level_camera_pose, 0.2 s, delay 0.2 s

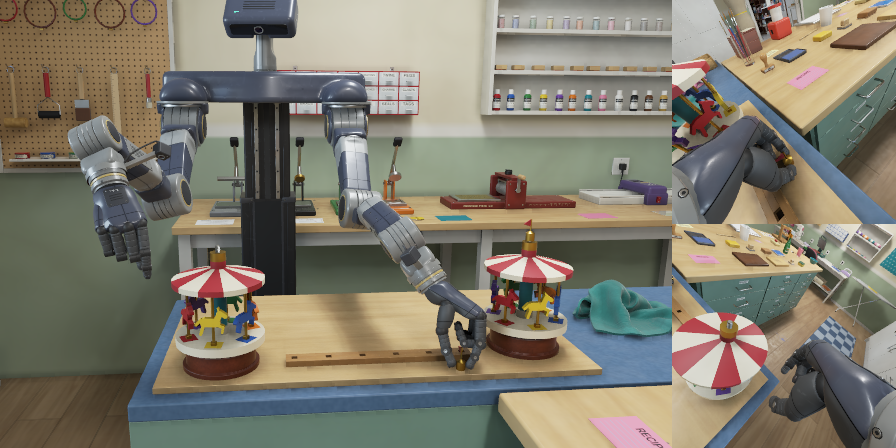R -316 276 951, 16 98 7, 44 0 -90, 23, tips 15 20 125, 16 73 125, 6 44 74, -10 40 66, -21 39 59. L 219 442 958, -5 94 -34, -97 3 23, 7, tips 16 -31 124, 16 -61 126, 6 -44 74, -10 -40 66, -21 -39 59. Base. Camera 470, 0 21 98, 100 -1 0
R421569488516598507544500410023t500500500i500500500m500500500r500500500l500500500 L555611490495594466403503523007t500500500i500500500m500500500r500500500l500500500 B500500500

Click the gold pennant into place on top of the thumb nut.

Rr500500499 L555611489495594466403503523000t500492498i501510498m500500498r500500498
